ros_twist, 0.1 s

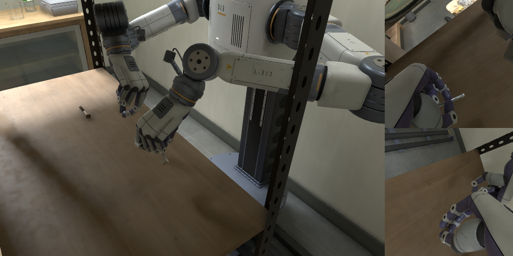R 545 84 891, 37 -8 -92, -32 92 -21, 1, tips 16 38 124, 24 55 126, 6 54 126, -10 43 56, -22 42 51. L 544 234 861, -4 -10 -99, -100 4 4, 0, tips 17 -39 106, 19 -51 108, 6 -45 63, -10 -42 56, -22 -42 51. Camera 787 706 1279, -48 -67 -56, -81 58 1

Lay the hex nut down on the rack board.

right_twist: {linear: {x: 0.080, y: 0.183, z: -0.107}, angular: {x: 0.34, y: 0.76, z: -0.87}}
right_gripper: {position: 0.000}
right_thumb: {thumb_x: 0.000, thumb_y: 0.000, thumb_z: 0.000}
right_index: {index_x: 0.000, index_y: 0.000, index_z: 0.000}
right_middle: {middle_x: 0.000, middle_y: 0.000, middle_z: 0.000}
right_ring: {ring_x: 0.000, ring_y: 0.000, ring_z: 0.000}
right_little: {little_x: 0.000, little_y: 0.000, little_z: 0.000}
left_twist: {linear: {x: 0.060, y: 0.105, z: -0.094}, angular: {x: -0.03, y: -0.10, z: 0.09}}
left_gripper: {position: 0.000}
left_thumb: {thumb_x: 0.000, thumb_y: 0.000, thumb_z: 0.000}
left_index: {index_x: 0.000, index_y: 0.000, index_z: 0.000}
left_middle: {middle_x: 0.000, middle_y: 0.000, middle_z: 0.000}
left_ring: {ring_x: 0.000, ring_y: 0.000, ring_z: 0.000}
left_little: {little_x: 0.000, little_y: 0.000, little_z: 0.000}
